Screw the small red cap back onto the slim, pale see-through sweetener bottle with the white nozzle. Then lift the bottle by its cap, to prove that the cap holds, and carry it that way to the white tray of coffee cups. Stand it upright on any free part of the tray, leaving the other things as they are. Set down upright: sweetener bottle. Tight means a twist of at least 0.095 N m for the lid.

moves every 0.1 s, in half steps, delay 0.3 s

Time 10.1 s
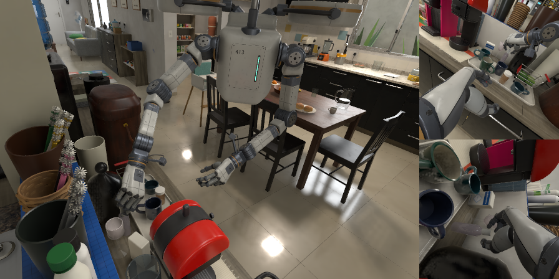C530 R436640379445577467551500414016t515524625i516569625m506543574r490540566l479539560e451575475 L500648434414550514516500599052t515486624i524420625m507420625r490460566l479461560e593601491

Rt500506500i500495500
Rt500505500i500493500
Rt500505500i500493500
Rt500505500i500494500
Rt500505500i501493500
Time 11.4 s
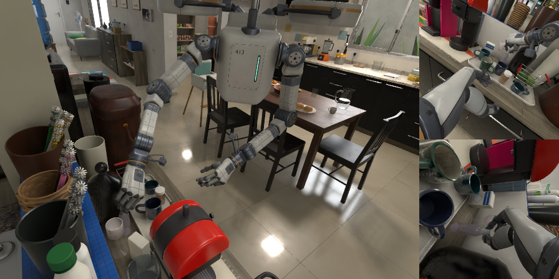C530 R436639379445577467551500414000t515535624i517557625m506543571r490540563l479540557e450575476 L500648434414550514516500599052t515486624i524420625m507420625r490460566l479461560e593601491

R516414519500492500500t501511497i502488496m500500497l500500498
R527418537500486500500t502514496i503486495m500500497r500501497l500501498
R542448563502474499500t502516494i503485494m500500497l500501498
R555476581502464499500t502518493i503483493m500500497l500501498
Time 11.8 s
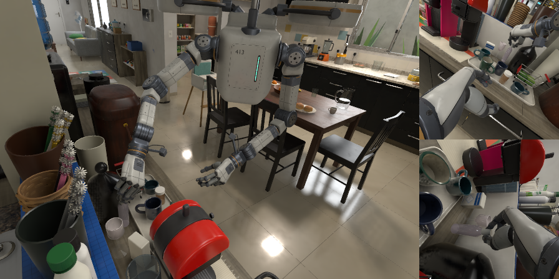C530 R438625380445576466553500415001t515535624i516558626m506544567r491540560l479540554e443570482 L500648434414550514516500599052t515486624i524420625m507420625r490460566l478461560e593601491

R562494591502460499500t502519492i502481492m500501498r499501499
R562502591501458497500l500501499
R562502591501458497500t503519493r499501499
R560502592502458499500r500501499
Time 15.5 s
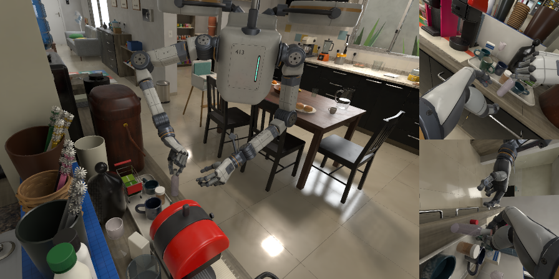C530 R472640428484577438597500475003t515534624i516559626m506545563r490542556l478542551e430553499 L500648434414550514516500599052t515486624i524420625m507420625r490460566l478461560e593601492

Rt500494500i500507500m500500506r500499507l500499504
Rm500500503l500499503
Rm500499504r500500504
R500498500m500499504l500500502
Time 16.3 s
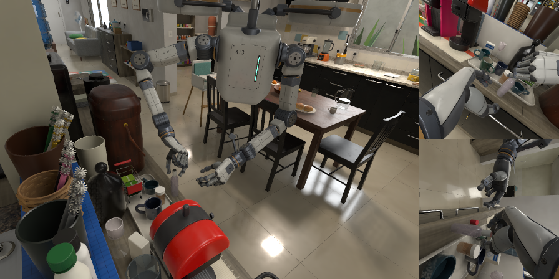C530 R472639428485577438597500476018t515523624i515571626m506543573r490541565l478539557e430552499 L500648434414550514516500599052t515486624i524420625m507420625r490460566l479461560e593601492

R501468497l501500502
hold
hold
hold
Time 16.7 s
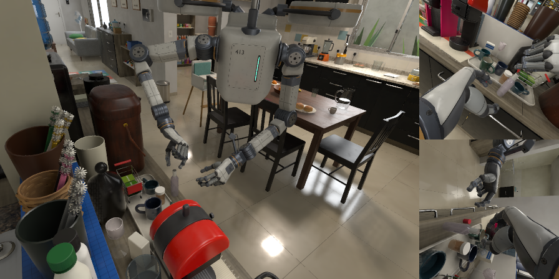C530 R472629428485576437597500476019t515523624i515571626m506544574r490541566l478539559e428547503 L500648434414550514516500599052t515486624i524420625m507420625r490460566l479461560e593601492

hold
Rt500496501i500505501m500500504
Rt499486502i502516502m499504521
Rt500474501i505527500m498525543
Rt500470498i506527498m499548545
Rt501478497i506517497m501557528
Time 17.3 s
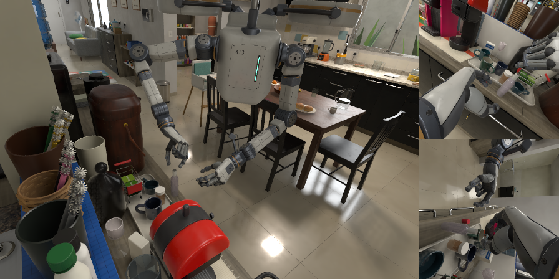C530 R472629428485577437597500476022t515521625i515574626m506543577r490541566l479539560e428547503 L500648434414550514516500599052t515486624i524420625m507420625r490460566l479461560e593601492

Ri504509498m502535509
Rm501520500
hold
R500500500503500501500t500504501i500495500m500494499
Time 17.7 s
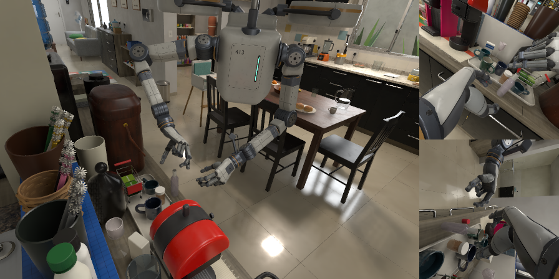C530 R472629428485577437597500476093t515490624i522602625m505595626r490541566l479539560e428547503 L500648434414550514516500599052t515486624i524420625m507420625r490460566l479461560e593601492

R502498492509500499500t499511501i500488501m500488500
R509498483514502496500t499515501m500488500
R510498478520502495500t500512500i500494499m500488500
R511498475525502495500t500510500i500494499m500488500
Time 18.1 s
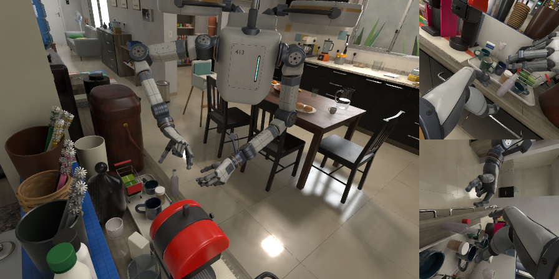C530 R472629428485578439597501476095t516491624i523600626m506600625r490541566l479539560e428547502 L500648434414550514516500599052t515486624i524420625m507420625r490460566l479461560e593601492

R513498471526504494500t500512500i500491499m500488500e508502455
R515498467528504493500t500513500i500490500m500488500e511502449
R516498465530504491500t500511500i500489500m500495500
R516500465532504490500t500507500i500489500m500495500
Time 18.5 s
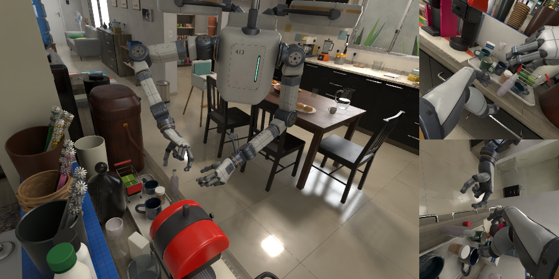C530 R475629423487587453597501475065t515506625i523589626m506585625r490541566l479539560e429547494 L500648434414550514516500599052t515486624i524420625m507420625r490460566l478461560e593601491

R516502465533506492500t500502500i500495500m500497500
R516506465533506492500t500498500m501500500
R515516467528504493500t500504499i500498499m500497499l500500499
R513524471524504493500t500500499i500499500m501500500l499500500
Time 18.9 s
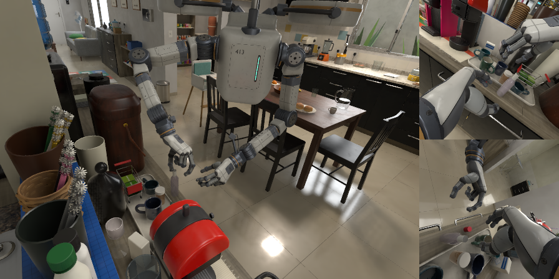C530 R479629416492597475596500472042t515519625i523575625m506576625r490541566l479539560e434549482 L500648434414550514516500599052t515486624i524420625m507420625r490460566l479461560e593601491

R509530480518502494500t500506499i500497499m500497499l500500499
R507532489511502496500t501510498i500495499m500495499r500500497l500500498
R503530493t501513498i500493499m499493499l501501497
R501526497502500499500t500499501i500501501m500500501r500500501l500500501
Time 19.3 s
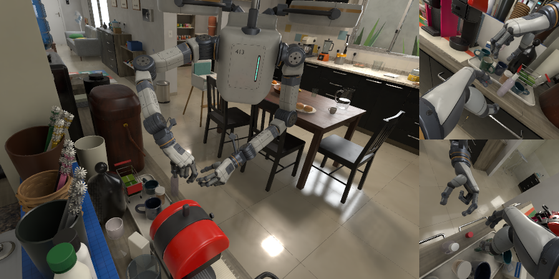C530 R483633410498600496595500469039t515520624i523574625m507574625r490541566l478539559e441555471 L500648434414550514516500599052t515486624i524420625m507420625r490460566l478461560e593601491

R500522500t499492502m500504501l500500502
R499516498l500500502
R499510498l500500501
hold
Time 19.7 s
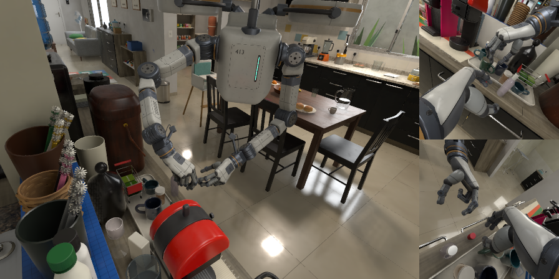C530 R483640409500600500595500468027t516528623i523570625m506570625r490540565l479539558e445559469 L500648434414550514516500599052t515486624i524420625m507420625r490460566l478461560e593601491

hold
hold
R505520501
R508542502e519520489
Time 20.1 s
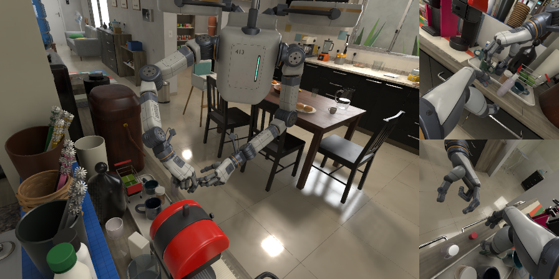C530 R483642409500600500595500468037t515521624i523573625m506573625r490540566l478539560e446560469 L500648434414550514516500599052t515486624i524420625m507420625r490460566l479461560e593601491

R507556503
R504562502
R503564501
R502558499
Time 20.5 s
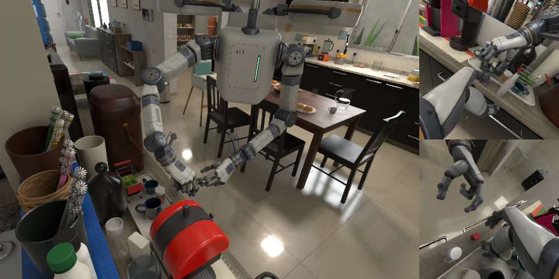C530 R484649409500600500595500468037t515521624i523573625m506573625r490540566l478539560e449564467 L500648434414550514516500599052t515486624i524420625m507420625r490460566l478461560e593601492

R500546500
R500532500
R500518500
hold
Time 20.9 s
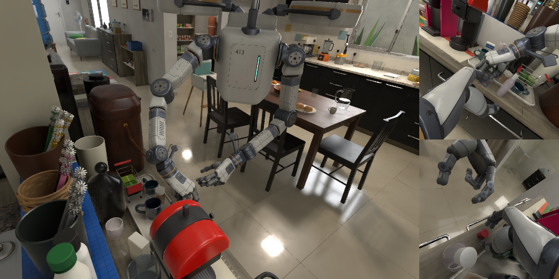C530 R485662410500600500595500468037t515521624i523573625m506573625r490540566l478539560e459573465 L500648434414550514516500599052t515486624i524420625m507420625r490460566l479461560e593601492

hold
hold
Rt500506500i500495500m500496500 Lt500497500i500501500m500501500l500500499
Lt500490499i499504500m500504499r500500498l500500498
Rt500506500i500495500m500496500 Lt500496500i500502500m500501500r500500499l500500499
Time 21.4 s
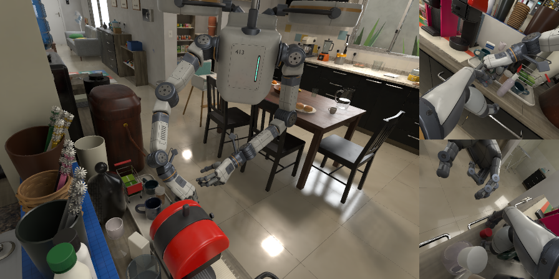C530 R485664410500600500595500468037t515521625i523573625m506573625r490540566l478539560e461575465 L500648434414550514516500599052t515486624i524420625m507420625r490460566l478461560e593601492

Rt500505500i500495500m500496500 Lt501491499i500505500m500505500r500500498l501500498
Rt500505500i500495500m500496500 Lt500504501i500500501m500500501r500500501l501500501
Rt500505500i500494500m500496500
Rt500504500i500494500m500496500
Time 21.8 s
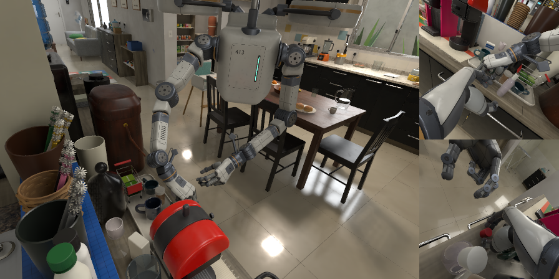C530 R485664410500600500595500468025t515527625i523567626m506569625r490540566l478539560e461575465 L500648434414550514516500599042t515480624i524423625m507423625r490460565l478461559e593601492

Rt500500499i500499500m500496501 Lt500502500
Rm500496500
Rm500495500
Rm500494499
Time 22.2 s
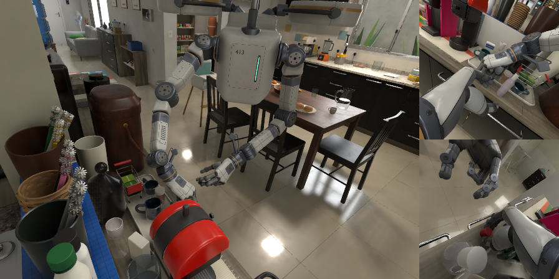C530 R485664410500600500595500468018t515530625i524563626m506564625r490540566l478539560e461575465 L500648434414550514516500599046t515484625i523423626m507423625r490460566l479461560e593601492

Rt500499501m500495500 Li500500499
Ri500498500m500499500
Rt501507499i500495499m500498499r500500499l501500499
Rt501513497i499494498m500497498r500500497l501500497
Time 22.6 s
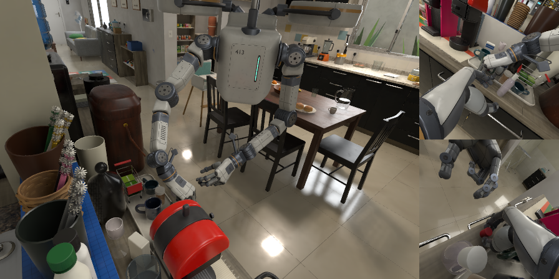C530 R485664410500600500595500468017t515528624i523563626m506558625r490540566l478539560e461575465 L500648434414550514516500599046t515484625i523423626m507423625r490460566l479461560e593601492

Rt501512497
R500490500t501512496i499494498m500496498r500500497l501500497
R500470500t502513496i499492498m500495498r500500497l501500497
R499450498t502514495i499491497m499494497
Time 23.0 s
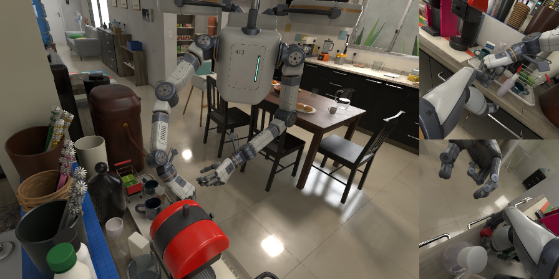C530 R485664410500600500595500468014t515530624i523562625m506558625r490540564l479539557e461575465 L500648434414550514516500599046t515483625i523423625m507423625r490460566l479461560e593601492

R500432500500498500500t502515496i498490497m499493497r500500497l500500498e449450505
R500418500500488500500i498489497r499500497l500500498
R498408501502470499500t502514496l500500498
R498404501502452499500t502517494i498488496r500501497l500501498
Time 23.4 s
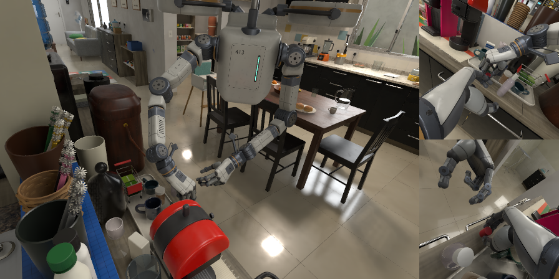C530 R485654409500600500595500469012t515532624i524562626m506556624r491540561l479539554e452567466 L500648434414550514516500599046t515483625i523423625m507423625r490460566l479461560e593601491

R499400498502436499500t503519493i498487495m500494497r500501498
R496412505503426501500t503521492i498486494m500493497e518456459
R490438511503422501500r500501499l500501499
R484464516502420499500i497485495
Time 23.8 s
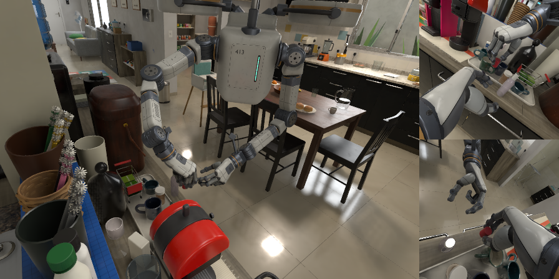C530 R485633410500600499600500502011t514532624i524562626m506555624r490541557l479540552e448557464 L500648434414550514516500599046t515483625i523423625m507423625r490460566l479461560e593601491

R481486523502420499500t504520493r500501499l500501499
R479498527503422501500 L491500496500502500500
R480502528503422501500 L475502489500506500500
R480502528503422501500r499501499e519490484 L456504482500508500500
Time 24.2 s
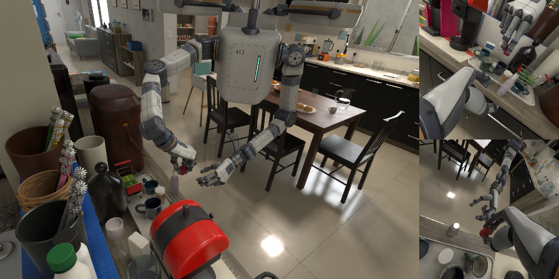C530 R482624414500600499581501558010t514533623i525562626m506555624r490542556l478541551e454552456 L500648434414550514516500599046t515483625i523423625m507423625r490460566l479461560e593601492

R479502527503422501500e512486488 L444504477500512500500
R479502524502428499500e505490492 L441504479500512500500e478476390
R485500521502442499500 L452508482500508500500e477466391
R486500520503452501500 L463510485499506498500e466466416
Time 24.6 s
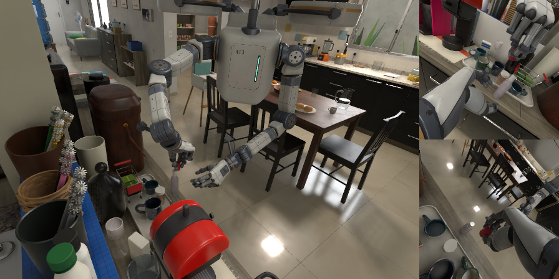C530 R477624420499600499534501594010t514533623i525562626m506555624r490542556l478542551e458551453 L491649431415549520522500597046t515483625i523423625m507423625r490460566l479461560e589600480

R485502518503452501500 L460508491500506500500
R485502518502450499500 L454510497500504500500
R487500517502452499500 L454510502500504500500
R490500515500462500500 L462508506
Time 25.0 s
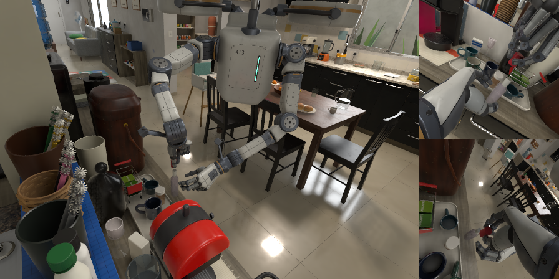C530 R473624424500600500493500600010t514533623i525562626m506555624r490543556l478542551e457549453 L481651429417549524528500596046t515483625i523423625m507423625r490460566l479461560e581593460

R494500510500476500500t504520493i497484494m500494498r500501500 L475504505
R498500504500490500500t504517494i497485494m500496498
Rt504515495i497486495m500497499
Rt504514496i497487496
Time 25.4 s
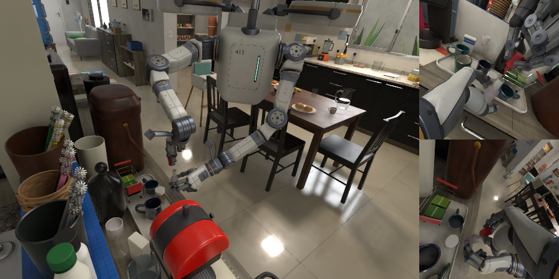C530 R471625427500600500465500594010t514533623i525562626m506555624r490543556l478542551e454548455 L473652429417549526529500596046t515483625i523423625m507423625r490460566l479461560e570590458

hold
Rm500497499 Lt500495500i500504500m500505500
hold
R500500500 Lt500495500i500504500m500505500
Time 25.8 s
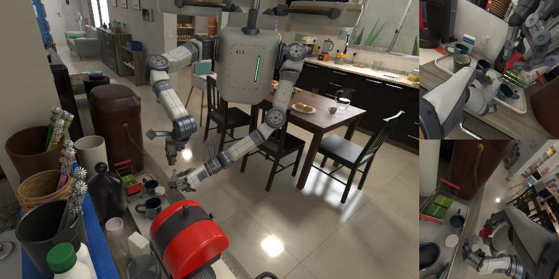C530 R471625427500600500464500593011t515532624i524562626m506555625r490543556l478542551e454547455 L473652429417549526529500596046t515483625i523423625m507423625r490460566l479461560e570590459

Lt500495500i500504500m500505500
Lt500496500i500504500m500505500
Lt500495500m500505500
Lt500495500i500504501m500506500
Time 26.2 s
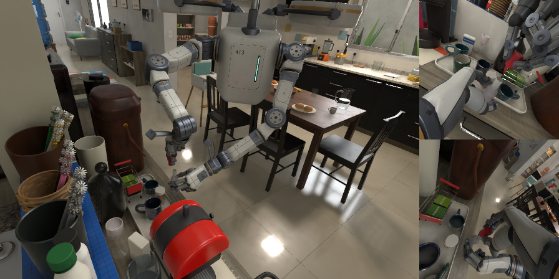C530 R471625427500600500464500593011t515532624i524562626m506555625r490543556l478542551e454547455 L473652429417549526529500596035t515478625i523427625m507428625r490460566l479461560e570590459

Lt500500499m500500499
Li500505500m500500499
Li500507499
Li500507499
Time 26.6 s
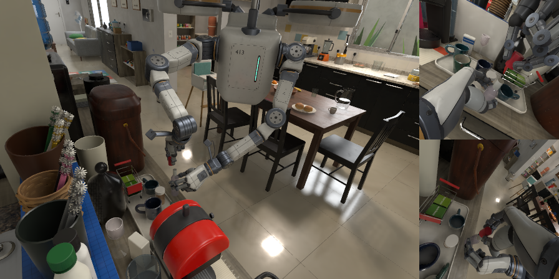C530 R471625427500600500464500593011t515532624i524562626m506555625r490543556l478542551e454547455 L473652429417549526529500596029t515475625i523432626m507432626r490460566l479461560e570590459

Lt500497500i500502500m500501500
Lt501487498i499503499m499505499r500500498l500500498
Lt502479495i499507497m499509497r500500497
Ri497487495m500498499 Lt502477493i498511496m499510496l501500497
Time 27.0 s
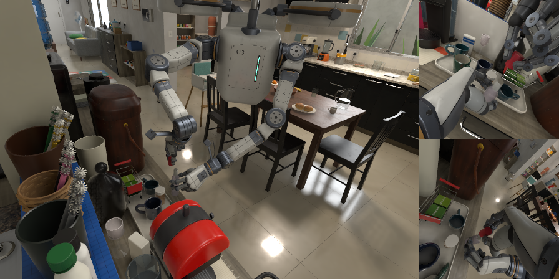C530 R471625427500600500464500593011t515532624i524562626m506555625r490543556l478542551e454547455 L473652429417549526529500596029t515477624i524437626m507431625r490460566l479461560e570590459

Lt502477493i498513496m500512496r500500497
Lr500500497l501500498
Li499513496l500500498
Lt502476492r500500497l500500498
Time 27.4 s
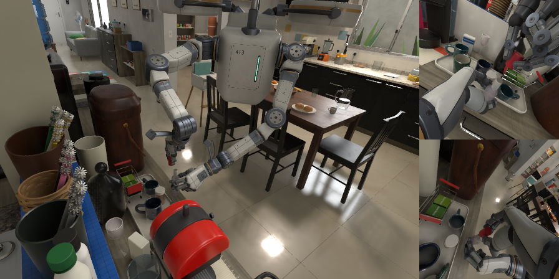C530 R471625427500600500464500593011t515532624i524561626m506555625r490543556l478542551e454547455 L473652429417550526529500596024t515473624i523436625m506433625r490460563l479461557e570590459

R504504502 Ll500500498
R510514506 Lr500499497l500499498
R514520508 Ll500499498
R516522507
R514522508 Lm499512495r500499498l500499498
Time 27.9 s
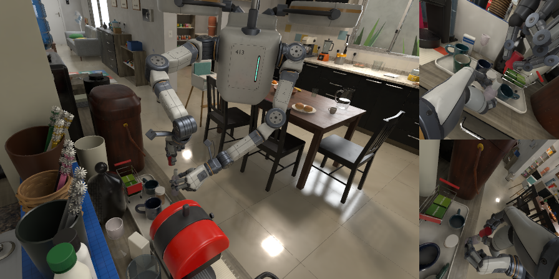C530 R472625428500600500464500593012t515532624i524561626m506555625r490543556l478542551e455548455 L473652429417550526529500596024t515474624i524436625m507433625r490460559l479460554e570590459

R510522506
R505518501
Lr499498499
hold
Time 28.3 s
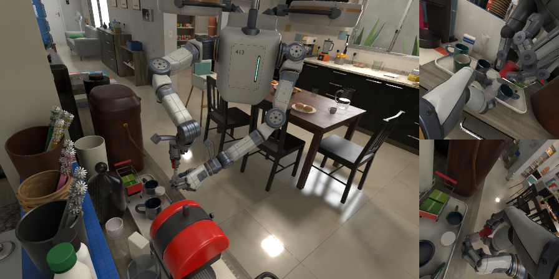C530 R475630429500600500464500593012t515532624i524561626m506555625r490543556l478542551e457551454 L473652429417550526529500596024t515474624i524436625m506433625r490459557l478459552e570590459

Rm500499500
hold
R500502500
R500506500
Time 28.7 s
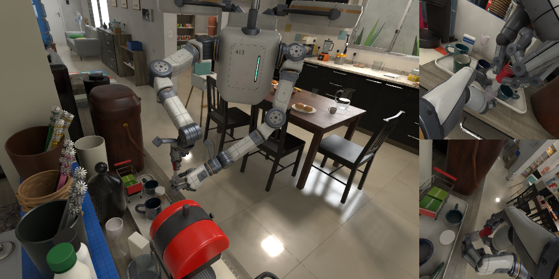C530 R475632429500600500464500593012t515532624i524561626m506555625r490543556l478542551e457552454 L473652429417549526529500596024t515474624i524436625m506433625r490457556l478459551e570590459

R501510502
R501510502e508498493
R500510500e505498497
R499510498
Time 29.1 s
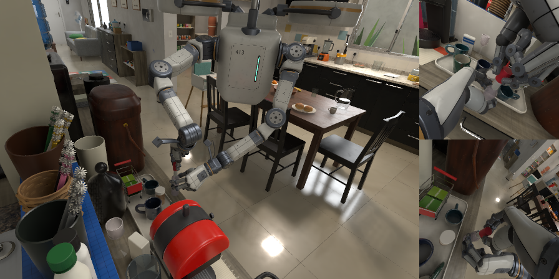C530 R475633429500600500464500593012t515532624i524562626m506556625r490543556l478542551e457553454 L473652429417549526529500596024t515474624i524436625m506433625r490457556l478459551e570590459

R498510501
R500508500
R500510500
R500510500
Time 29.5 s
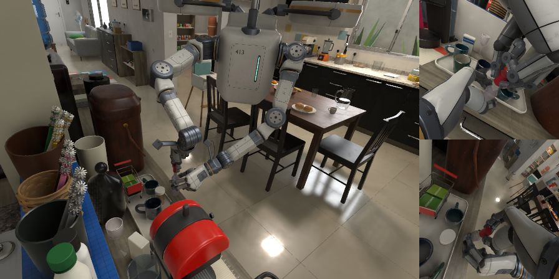C530 R475635430500600500464500593012t515532624i524562626m506556625r490543556l478542551e458553453 L473652429417549526529500596024t515474624i524436625m506433625r490457556l478459551e570590459

R500510500
R500510500
R500510500
R500510500
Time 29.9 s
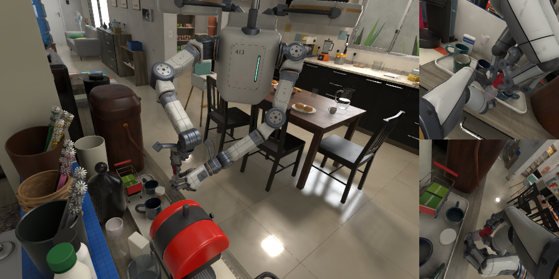C530 R475637430500600500464500593012t515532624i524562626m506556625r490543556l478542551e459554453 L473652429417550526529500596024t515474624i524436625m506433625r490457556l478459551e570590459

R500508500t502516495
R500500500t502518494m500498499
Rt503519493i498486495
R500500500
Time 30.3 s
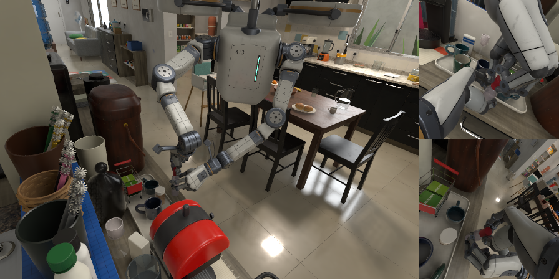C530 R475639430500600500464500593012t515532624i524561626m506555625r490543556l478542551e460555453 L473652429417550526529500596024t515474624i524436625m506433625r490457556l478459551e570590459

hold
hold
hold
R500500500500506500500t502515495i497487495m500499499
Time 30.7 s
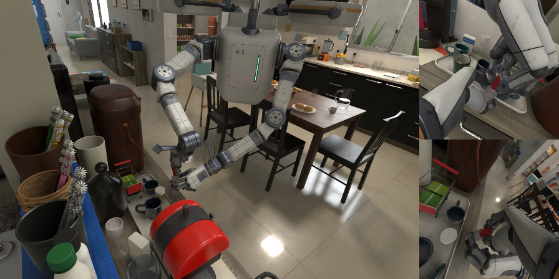C530 R475639430500600500464500593011t515532624i524562626m506555625r490543556l478542551e460555453 L473652429417550526529500596024t515474624i524437625m506433625r490457556l478459551e570590459

R500502500500528500500
R501504502500554500500t503515495
R501504502498574501500i498488496m500498500
R501504502498586501500t505517495i498487496
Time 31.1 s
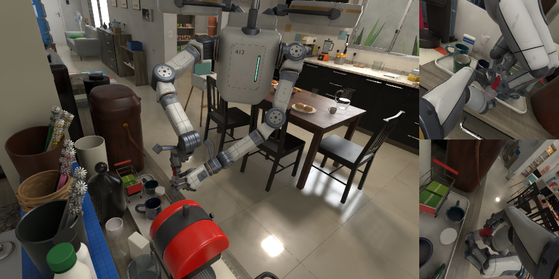C530 R475639430500600500469500595011t514532624i524562626m506556625r490543556l478542551e460556454 L473652429417550526529500596024t515474624i524437625m506433625r490457556l478459551e570590459

R501504502499590498500t505519493i498486495m500496499
R501504502499590498500t505522492i497485495m500495498
R499506503500590500500
R500506504500590500500t506522492m500496498 Lt503474492m500510497
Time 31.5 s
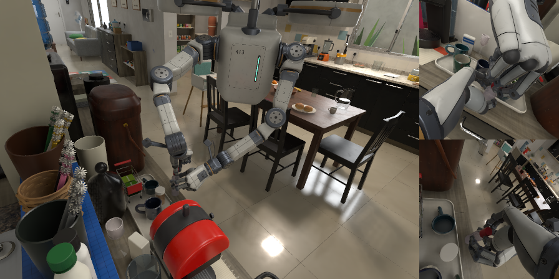C530 R475639429499600500525500597011t513532624i524561625m506556625r490543556l478542551e455559458 L473652430417549526530500596024t515474624i524437625m506433624r490457556l478459551e570590459

R502504503500590500500
R502506503500590500500
R502506503500592500500
R500506504500590500500
